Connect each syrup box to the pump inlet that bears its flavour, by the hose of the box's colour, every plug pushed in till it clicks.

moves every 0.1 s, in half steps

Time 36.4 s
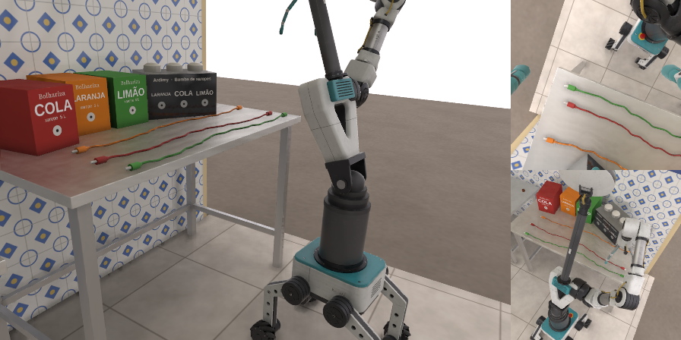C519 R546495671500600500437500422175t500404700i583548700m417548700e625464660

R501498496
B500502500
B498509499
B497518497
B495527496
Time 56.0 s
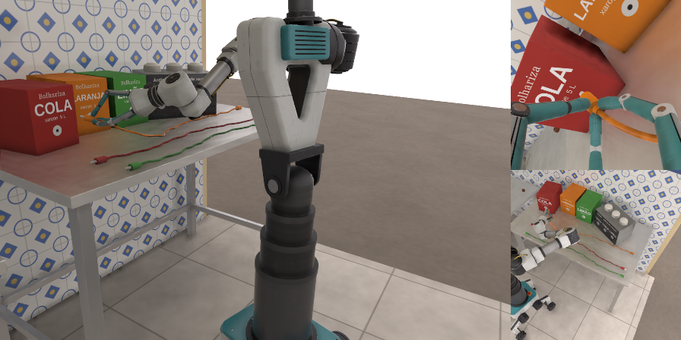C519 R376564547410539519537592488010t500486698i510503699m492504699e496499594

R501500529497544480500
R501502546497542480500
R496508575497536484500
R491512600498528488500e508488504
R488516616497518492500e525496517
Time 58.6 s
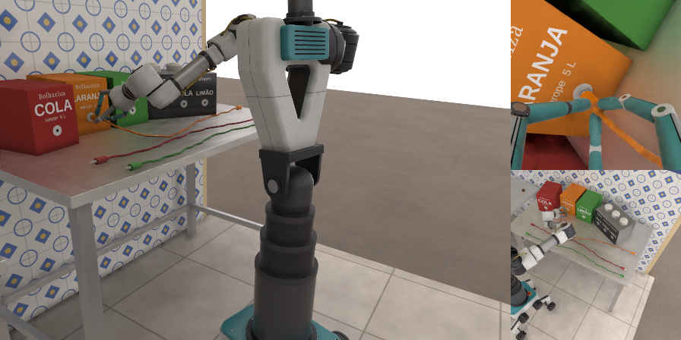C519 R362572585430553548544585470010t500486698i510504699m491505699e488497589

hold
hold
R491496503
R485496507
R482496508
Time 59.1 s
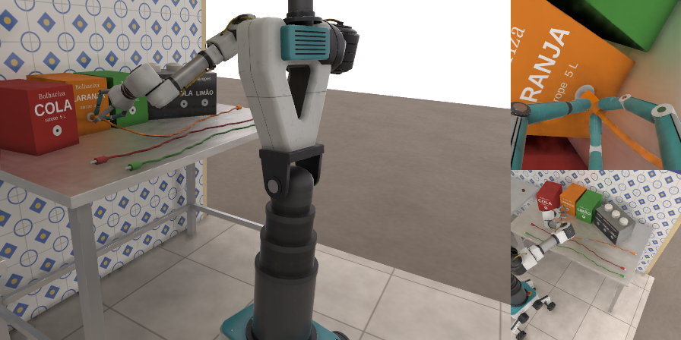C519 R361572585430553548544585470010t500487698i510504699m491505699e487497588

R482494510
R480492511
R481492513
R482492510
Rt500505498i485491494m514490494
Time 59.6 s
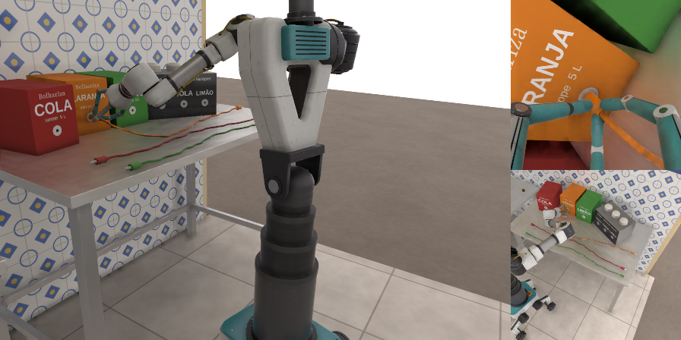C519 R359571586430553547544585470010t500489697i510507699m492507699e486497588

R493496504
R498498501t500504499m513489495
R503500497t500503499
R509500495t500504499
Ri484492494
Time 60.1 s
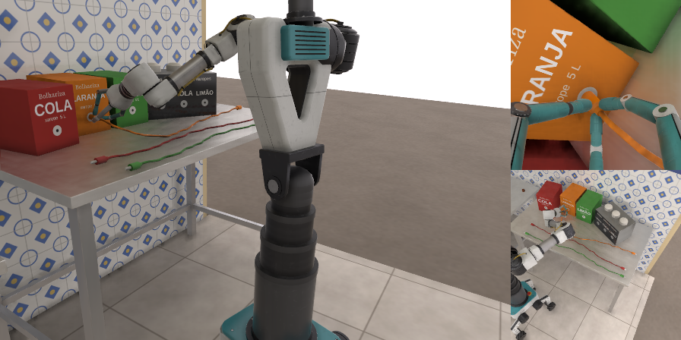C519 R360572586430553548544585470010t500487698i510505699m491505699e487498588

R505498496t500507498i485494495m514493495
Rt500507498i485493495m514492494
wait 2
Rt500506498i487494495m513494495
R506494494t500501499i495499497m505499497
R525474481500494500500t500496501i504505500m495504500e518474511
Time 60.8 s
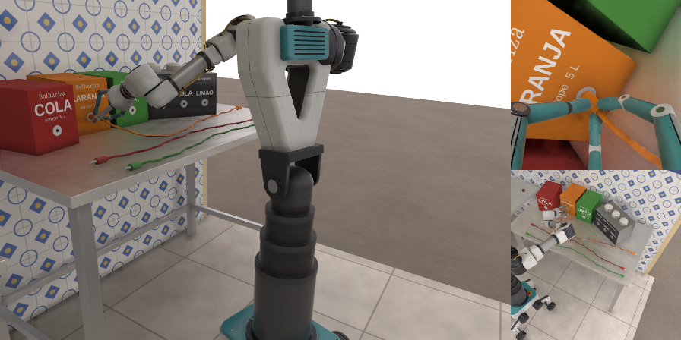C519 R360572586430553548544585471010t500486698i510503699m490504699e487498588

R549452465499488498500t500494501i507506500m492506500
R571436447499478498500t500494502i508507501m491506501
R583442434501470496500i505503501m496503501
R586456423501464496500i501501500
R585470414501460496500
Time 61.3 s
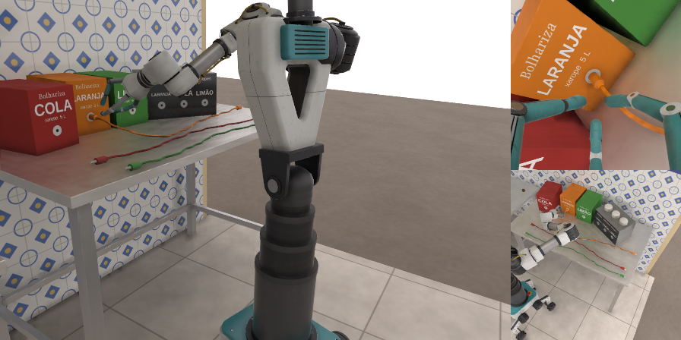C519 R374561574423554535549584479028t500480700i518510700m482510700e500487595

R582480411501456496500
R578486411500454494500
R574490414500454494500
R569492418500454494500
R562496422498454494500e558486516
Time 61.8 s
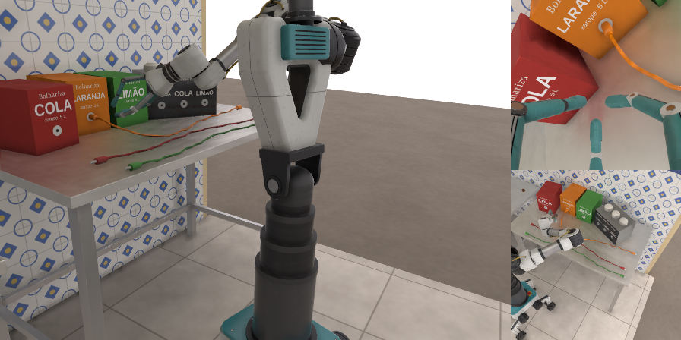C519 R391559554418557509557582497027t500480700i517510700m483510700e515483601

R554498427499454496500e551486513
R545502434499454496500e544490511
R540508442500454494500e537494509
R531510447500454494500e527488504
R524512452500454494500e515488501
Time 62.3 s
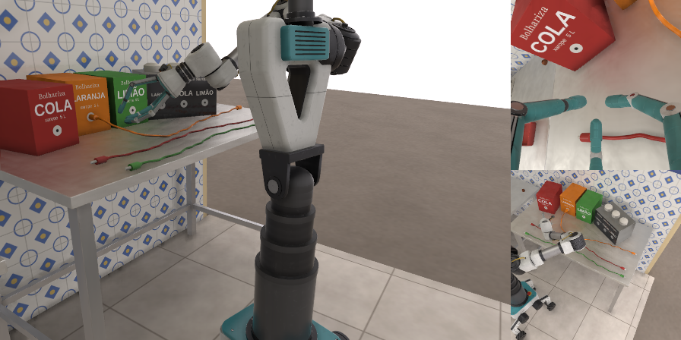C519 R401560539422560481557580516027t500480700i517510700m483510700e523480603

R518516454501454496500e504490499
R516520459501454496500
R512522460501454496500
R508528461500456494500
R502542468500460494500
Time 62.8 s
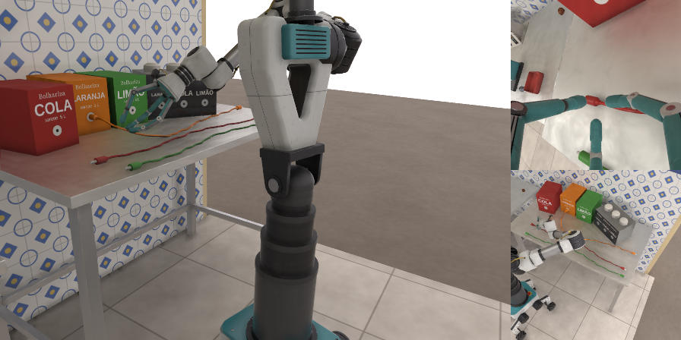C519 R406565528435562457551578535027t500480700i517510700m483510700e521478602

R496550474499468496500
R495540485499480498500
R497520491
hold
hold
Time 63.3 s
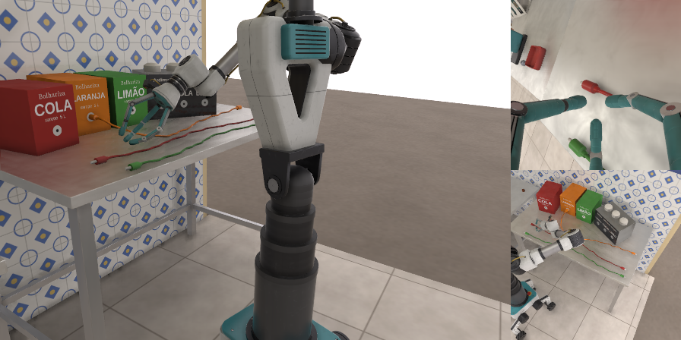C519 R405572525443563448547578543027t500480700i517510700m483510700e516481601

hold
hold
hold
R480512492500486500500
R463524483500474500500
R446538476500464500500
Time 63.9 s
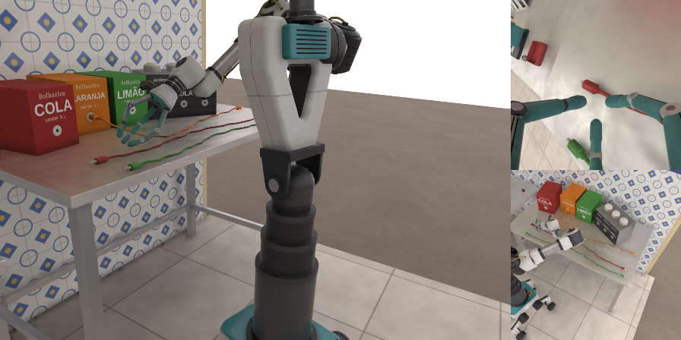C519 R403574523446563444544578545027t500480700i517510700m483510700e511483600

R444540470500464500500
R453544465500472500500e424536468
R465542463500482500500
R477538468
R483528474
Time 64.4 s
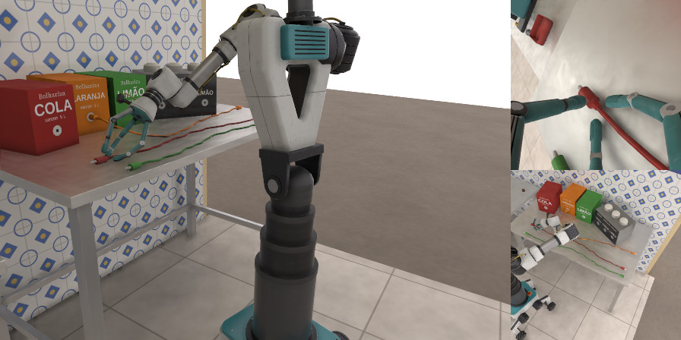C519 R395583517458563435535578553027t500480700i517510700m483510700e496490593

R492516484
R497512491
Rt500504500i499503502m502502501
Rt500501500i497502502m504502501
Ri497502501m504502501
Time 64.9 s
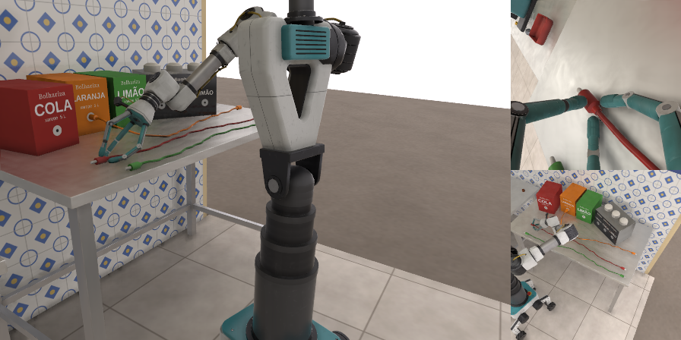C519 R393585515458563434534578553020t500481700i514504699m486504699e494492593

Ri495501501m505501501
Ri495501501m505501501
Rm505501501
R501500496t500503499i498502500m502502500
R501478496t500507498i493500498m507500498
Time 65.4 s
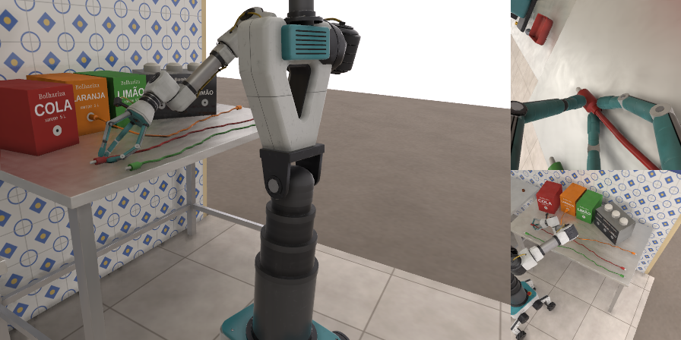C519 R393585515458563434534578553015t500480700i511502700m490502700e494492593

R501452496t500511496i488497495m511497495
R499428498i486493494m513493494
R501424497t500507498i485491493m515491493
R501446497t500505499i485492493
R501472497
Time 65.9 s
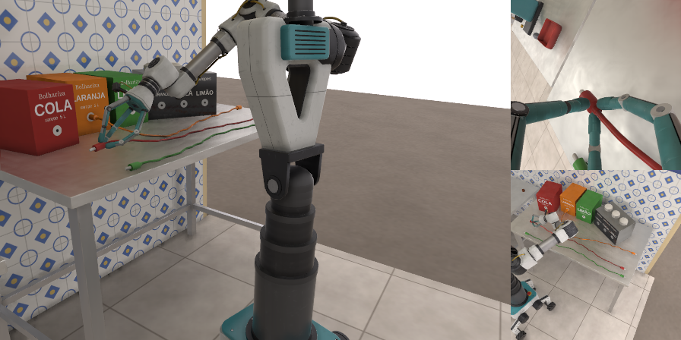C519 R393573514458563435534578553010t500485698i509502699m491503699e496482592

Ri485494494
R499496498t500509498i486495495m514494495
hold
hold
hold
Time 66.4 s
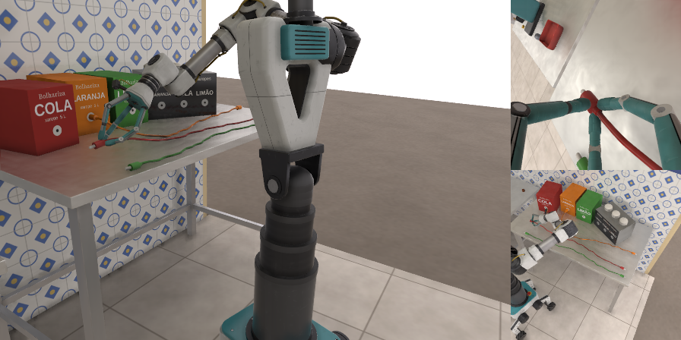C519 R393572514458563434534578553010t500486698i509504699m490504699e497482592

Ri485493495m515493494
R499500498
hold
hold
hold
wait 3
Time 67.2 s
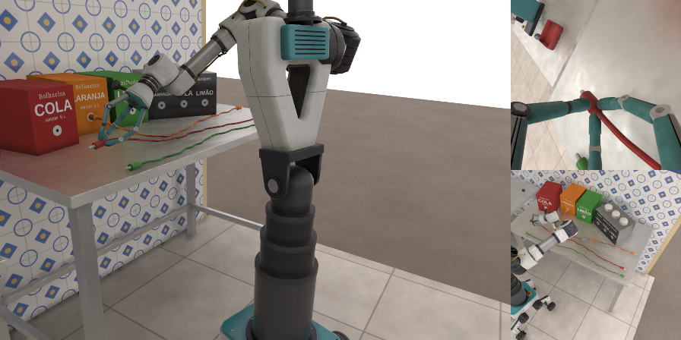C519 R393572515458563434534578553010t500486698i509503700m491504699e497482592

hold
hold
hold
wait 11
R494492502496514508500
R488486508490528514500
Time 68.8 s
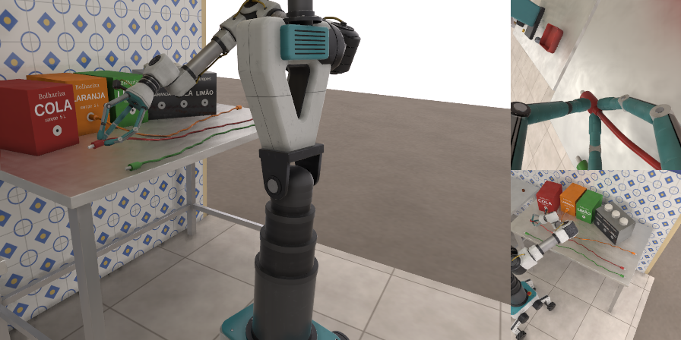C519 R392572515454561436535579550010t500486698i509503700m491504699e497483593

R485482511485538518500
R483480512485540520500
R482482510487542517500
R482484510489544516500
R482484508490546514500
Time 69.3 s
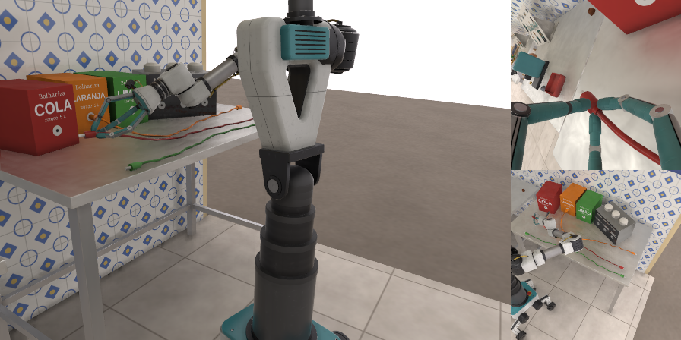C519 R386567519429548448537588531010t500486698i509503700m491504699e510502602

R484486508491546511500e532614508
R483486506492548509500e518602498
R483488506493548504500
R482488504494548502500
R482490502496548499500
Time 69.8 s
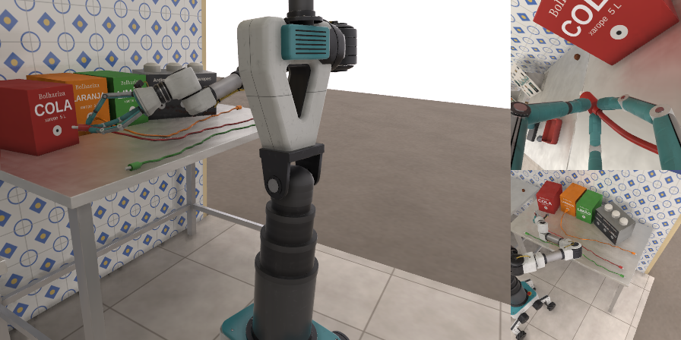C519 R382565522413543474541591512010t500486698i509503700m491504699e511520601

R481494500499548496500
R481494500500548494500
R483496499501548491500
R483498499501548489500
R481500500501548489500
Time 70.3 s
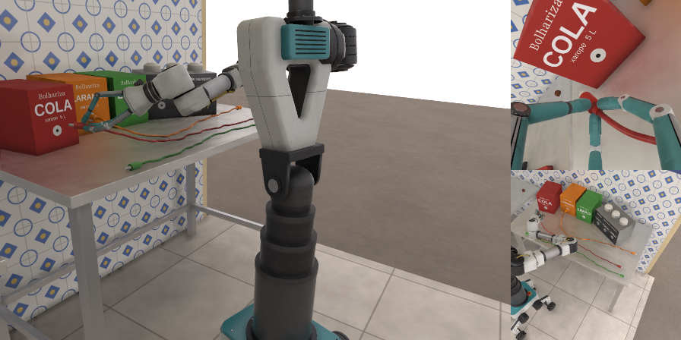C519 R377564525412547505547588495010t500487698i510503700m491504699e498524594

R478502503501548489500
R472514510501548489500
R464524518501544491500
R456530521502530493500
R454528522501516496500
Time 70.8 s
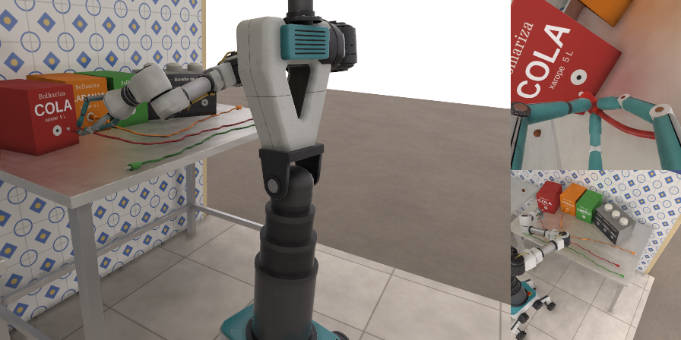C519 R370569530421553530550585481010t500487698i510503700m491504699e483526582

R467518515
R483508506500502500500
hold
R499500498
hold
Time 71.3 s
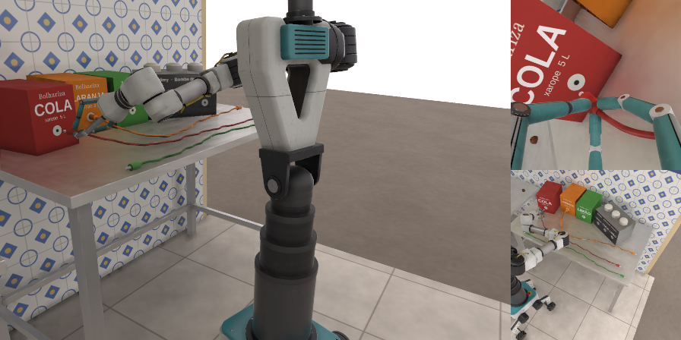C519 R367571532421553531549585480010t500487698i510503700m491505699e481527580

hold
R490496501501506497500
R479494507501510496500
R471492508498514494500
R471492508498514494500
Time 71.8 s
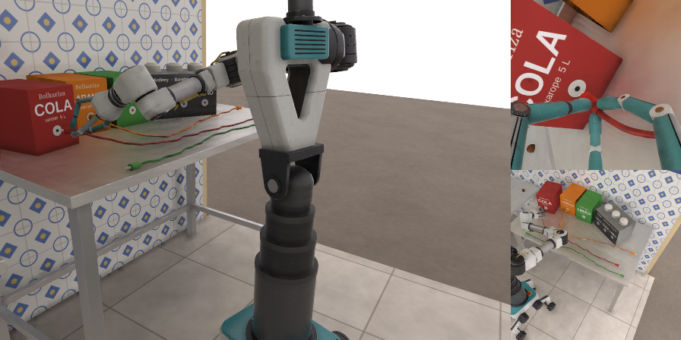C519 R365571534424555535550584478010t500487698i510503700m491505699e478526577

R475496506
R477502501
R479506501
R480508498
R483504499
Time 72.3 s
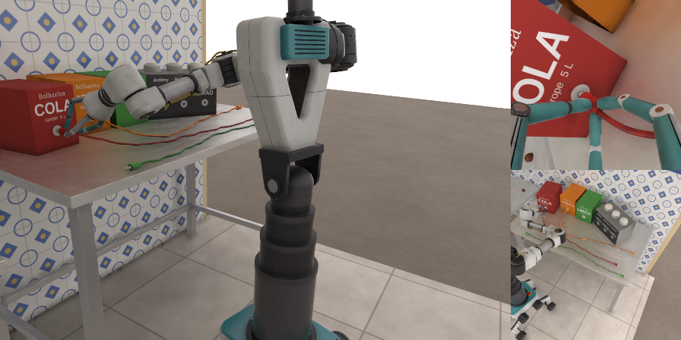C519 R360572535426556538551583475010t500487698i510503700m491505699e475526574

R486498503
hold
hold
R496498499
hold
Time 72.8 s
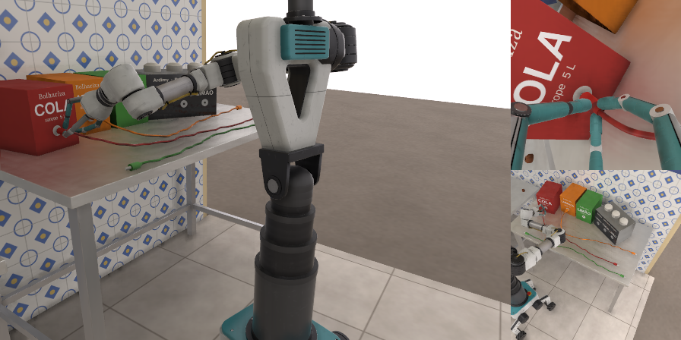C519 R358572535426556538551583475009t500487698i510503700m491505699e475526573

hold
R492498501
R486498503
R482496504
R480494504
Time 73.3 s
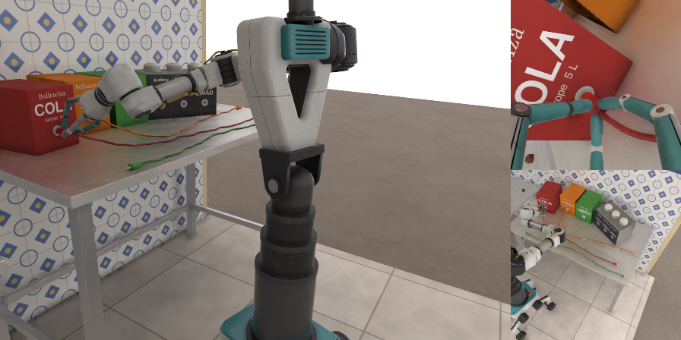C519 R357571536427557537551582475009t500489697i510504700m491507699e474525573

R479494507
R477494508
hold
hold
R490496501t500504499i483490493m515488494
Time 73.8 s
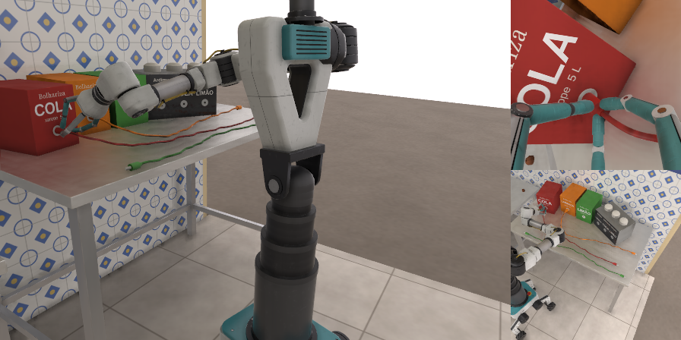C519 R355571536427557537551582475009t500491697i511506700m492508699e473525572

R497498499
R503502497
R507502496
R507502496
Rt500506498
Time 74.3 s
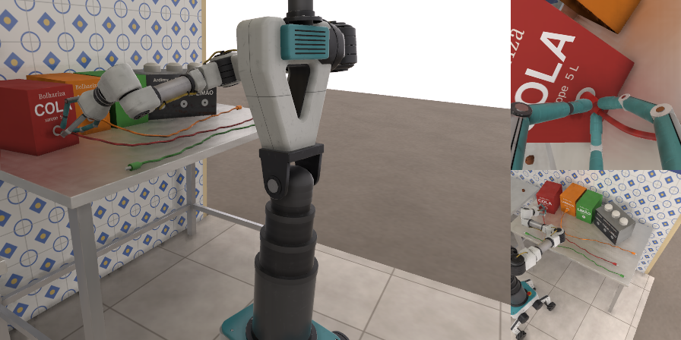C519 R356571536426556538551583475009t500488698i510503700m491505700e474526572

hold
hold
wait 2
R507494496t500504499i489497496m510495496
R530474488501504502500t500498500i499503498m499501498
R556452485504508505500t500494502i506507500m492505500
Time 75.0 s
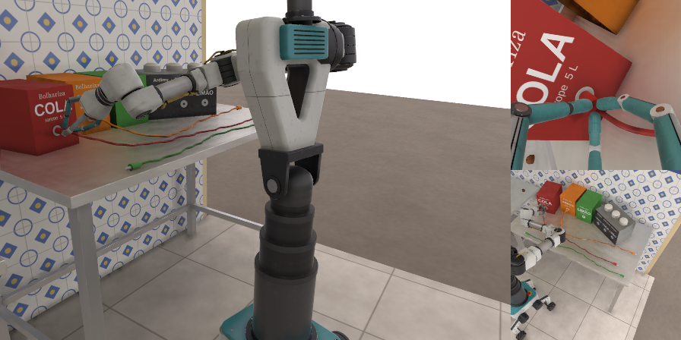C519 R359570535426556538550583475008t500487698i508503698m492504698e474525573

R585438501507510508500t500492502i509508501m491507500
R596444529508514510500
R598462560508514510500i503502500m498502500
R595478582508514510500
R591490596507514508500
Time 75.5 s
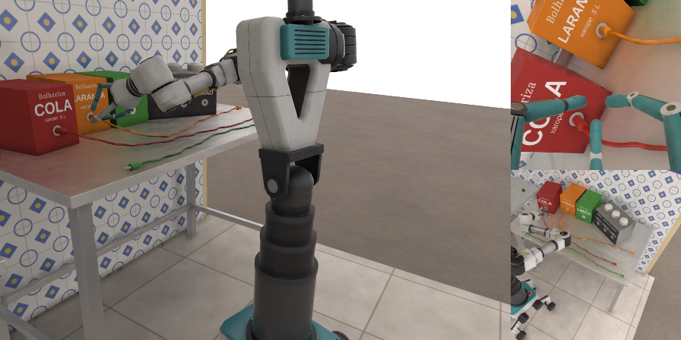C519 R379560546426548548541588475027t500480700i517510699m483510699e484524583

R588494599507514508500
R588494599507514508500
R586494598507514508500
R586496600507514508500
R586496600508516510500e601496550
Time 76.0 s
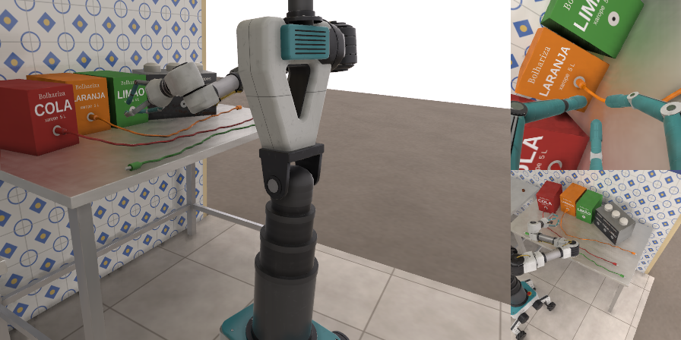C519 R398559569429541557533591475027t500480700i517510699m483510699e504525597

R586496600508516510500
R586494600507514508500
R584494600506514506500
R582496601506516506500
R579498604504518505500
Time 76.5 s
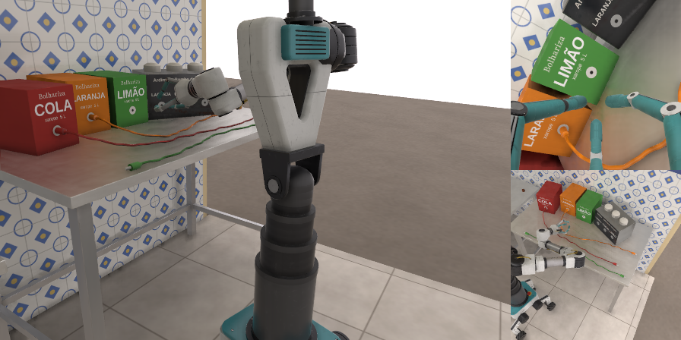C519 R417558593433534566524594476027t500480700i517510699m483510699e528524606

R577500605502520506500e607488517
R574498606499520504500e603482512
R570498609499522503500e595482506
R567498611496522501500e589482502
R563500614496524501500e580482501
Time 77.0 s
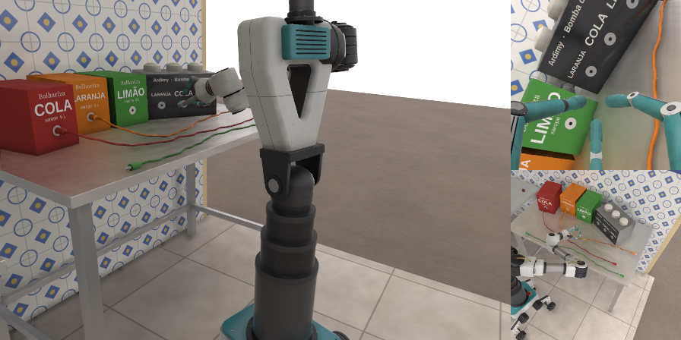C519 R432558615442533575518594472027t500480700i517510699m483510699e549521608

R562502614494526500500
R558502618491526499500
R554502617491528497500
R553502619488528496500
R551504620488530496500e525480498
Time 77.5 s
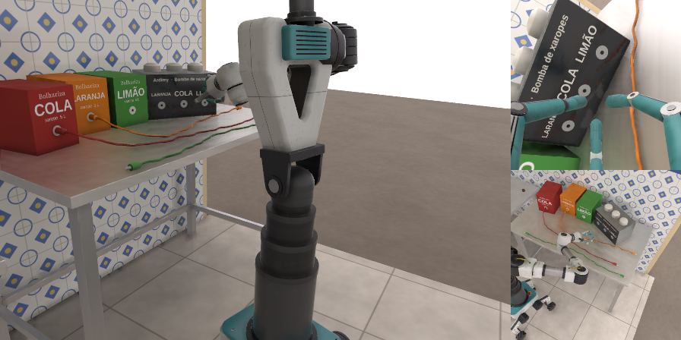C519 R447560645460540583513592462027t500480700i517510699m483510699e561517607

R549504621488530496500e521478499
R549502621488530496500
R549504621486530496500
R549504621486530496500
R549504621486530496500
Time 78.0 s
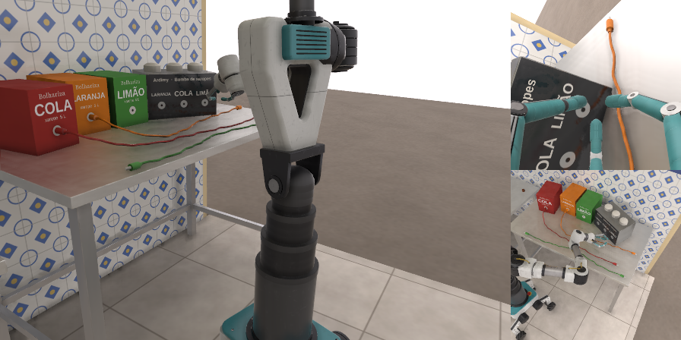C519 R459562672481549585506587451027t500480700i517510699m483510699e563514607

R547502621486530496500
R548502623486530496500e470488506
R548506623486530496500e458488508
R546512618485530494500
R534528594487532494500
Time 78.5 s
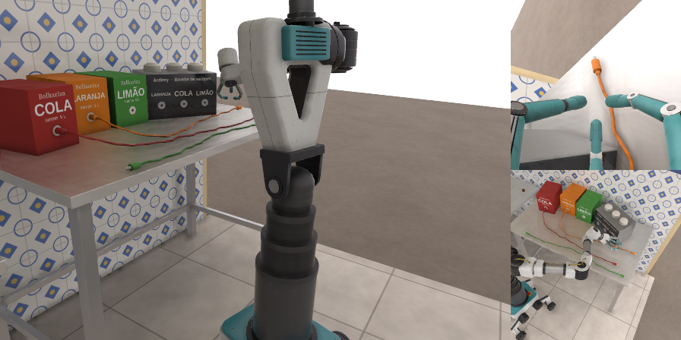C519 R471566699502559581496581441027t500480700i517510699m483510699e556511609

R520542565488530496500
R509536533492520496500
R504520511496510499500
hold
hold
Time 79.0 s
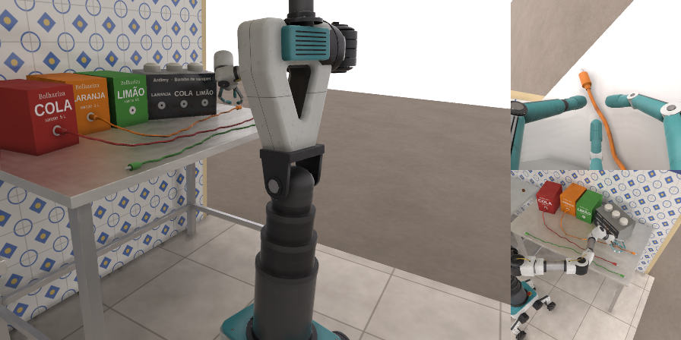C519 R473572705512563577490578438027t500480700i517510699m483510699e547513609

hold
hold
hold
R499494498
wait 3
R503510522502502499500
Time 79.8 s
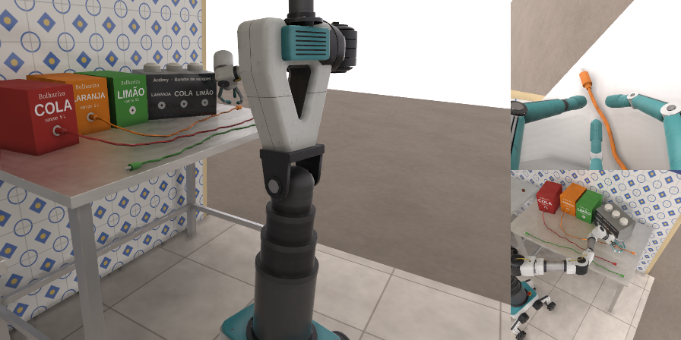C519 R473572706512563577490578438027t500480700i517510699m483510699e546513609

R504526549502504499500
R505540572500506500500
R506542580500506500500
R508540573
R508536563502504499500
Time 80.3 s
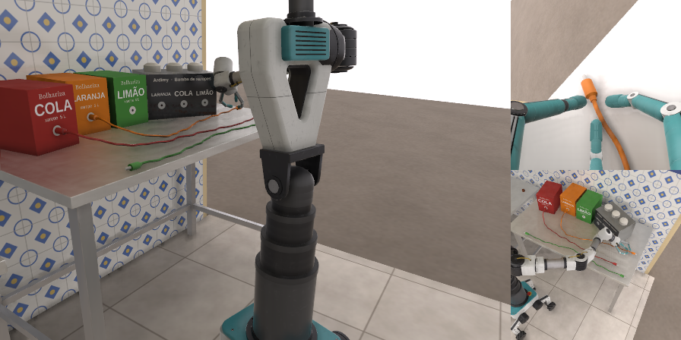C519 R474580720515563576488578438027t500480700i517510699m483510699e535518608

R509532546
R506526530
R505518515m499502501
Rm497505502
R504508501i500502501m496507503
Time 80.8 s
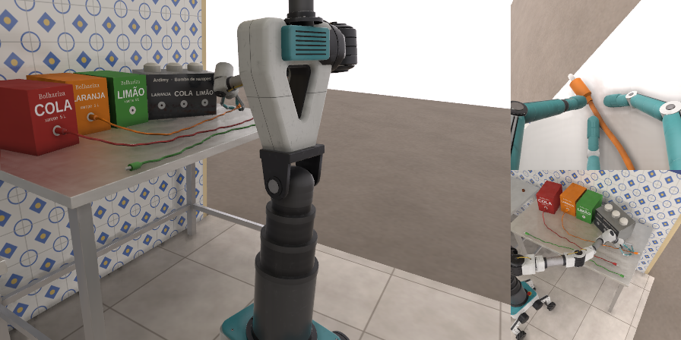C519 R475584727516562577487578439022t500480700i517508699m486504697e526522606

Rt500505500i497500501m501503503
Rm502503502
Rt500505500i496500501m503503502
Rt500505500i496500501m503503502
Rt500505500i496500501m503503502
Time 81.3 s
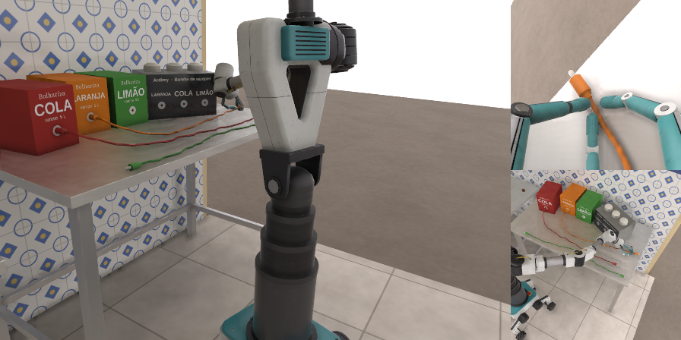C519 R475585727516562577487578439012t500487700i512505699m490501698e526523606

Rt500505500i495500500m504503502
Rt500505500i495499500m504503501
Rt500505500i495499500m504503501
Rt500506499i496499500m505502501
Rt500507499i495498500
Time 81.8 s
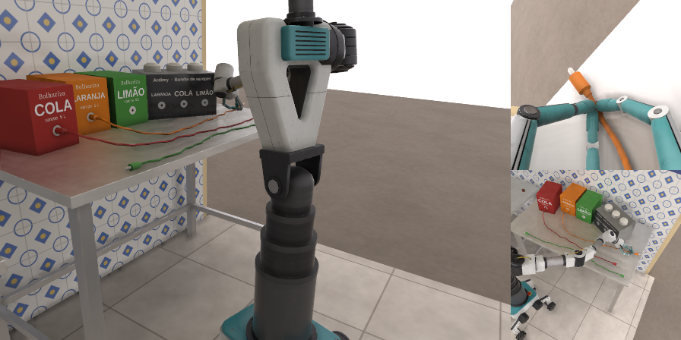C519 R475585727516562577488578439002t500493700i507503700m493499699e526523606

R503488497t500507499m506502500
R503462497t500507499i494497499m507501500
R503438497t500508499i493496499
R503420495m508498499e508460506
R500430494t500508497i492495497m508496497
